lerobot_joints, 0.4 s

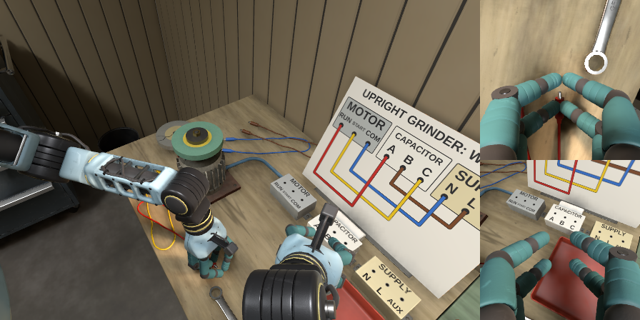R joints 2 56 -15 133 37 -62 118, 491 -221 1003, 69 23 -69, 32 -95 0, 22, tips 19 -19 131, 19 19 131, -19 19 131, -19 -19 131. L joints 33 10 -64 90 39 -82 70, 392 -61 822, 3 -25 -97, -99 -14 0, 0, tips 19 10 128, 19 -6 127, -19 -7 127, -19 7 127. Torso joints 764. Base. Camera 247 -320 1453, 45 53 -72, 75 -66 -2
{"right_j1.pos": 2.5, "right_j2.pos": 56.4, "right_j3.pos": -14.9, "right_j4.pos": 132.6, "right_j5.pos": 37.0, "right_j6.pos": -62.0, "right_j7.pos": 117.5, "right_grip.pos": 19, "right_thumb_x.pos": 18.6, "right_thumb_y.pos": -19.0, "right_thumb_z.pos": 131.2, "right_index_x.pos": 18.6, "right_index_y.pos": 18.7, "right_index_z.pos": 131.0, "right_middle_x.pos": -18.6, "right_middle_y.pos": 19.0, "right_middle_z.pos": 131.0, "right_ring_x.pos": -18.6, "right_ring_y.pos": -18.6, "right_ring_z.pos": 131.0, "left_j1.pos": 32.8, "left_j2.pos": 10.3, "left_j3.pos": -63.9, "left_j4.pos": 89.9, "left_j5.pos": 38.8, "left_j6.pos": -81.8, "left_j7.pos": 70.5, "left_grip.pos": 0, "left_thumb_x.pos": 18.6, "left_thumb_y.pos": 10.1, "left_thumb_z.pos": 127.8, "left_index_x.pos": 18.6, "left_index_y.pos": -5.8, "left_index_z.pos": 126.6, "left_middle_x.pos": -18.6, "left_middle_y.pos": -6.8, "left_middle_z.pos": 126.8, "left_ring_x.pos": -18.6, "left_ring_y.pos": 6.9, "left_ring_z.pos": 126.9, "t1.pos": 763.8, "forward.pos": 0.0, "left.pos": 0.0, "turn_left.pos": 0.0}

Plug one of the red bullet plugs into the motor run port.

{"right_j1.pos": 2.8, "right_j2.pos": 56.3, "right_j3.pos": -15.0, "right_j4.pos": 132.4, "right_j5.pos": 37.1, "right_j6.pos": -62.1, "right_j7.pos": 117.4, "right_grip.pos": 20, "right_thumb_x.pos": 18.6, "right_thumb_y.pos": -19.3, "right_thumb_z.pos": 131.3, "right_index_x.pos": 18.6, "right_index_y.pos": 19.6, "right_index_z.pos": 131.1, "right_middle_x.pos": -18.6, "right_middle_y.pos": 19.4, "right_middle_z.pos": 131.1, "right_ring_x.pos": -18.6, "right_ring_y.pos": -19.0, "right_ring_z.pos": 131.1, "left_j1.pos": 32.5, "left_j2.pos": 10.1, "left_j3.pos": -64.1, "left_j4.pos": 88.8, "left_j5.pos": 38.5, "left_j6.pos": -80.8, "left_j7.pos": 70.1, "left_grip.pos": 18, "left_thumb_x.pos": 18.6, "left_thumb_y.pos": 18.0, "left_thumb_z.pos": 131.0, "left_index_x.pos": 18.6, "left_index_y.pos": -18.2, "left_index_z.pos": 130.8, "left_middle_x.pos": -18.6, "left_middle_y.pos": -21.8, "left_middle_z.pos": 132.2, "left_ring_x.pos": -18.6, "left_ring_y.pos": 19.3, "left_ring_z.pos": 131.4, "t1.pos": 763.6, "forward.pos": 0.1, "left.pos": 0.0, "turn_left.pos": 0.0}
